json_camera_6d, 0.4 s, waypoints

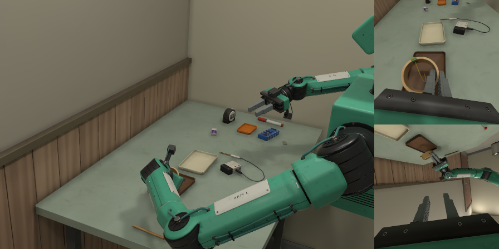R 249 -50 1671, -83 43 -35, 53 41 -74, 31. L -39 197 1615, 29 22 93, 82 44 -36, 8. Camera 891, 5 -91 -40
{"right": {"position": [0.249, -0.050, 1.671], "rotation": [0.171, 0.806, 0.566, 0.526, 0.411, -0.745], "gripper": 0.031}, "left": {"position": [-0.039, 0.197, 1.615], "rotation": [0.488, -0.871, 0.049, 0.821, 0.440, -0.363], "gripper": 0.008}}

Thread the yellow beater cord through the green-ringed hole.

{"right": {"position": [0.249, -0.051, 1.672], "rotation": [0.171, 0.806, 0.566, 0.526, 0.411, -0.744], "gripper": 0.031}, "left": {"position": [-0.041, 0.206, 1.648], "rotation": [0.469, -0.814, 0.342, 0.833, 0.278, -0.479], "gripper": 0.000}}
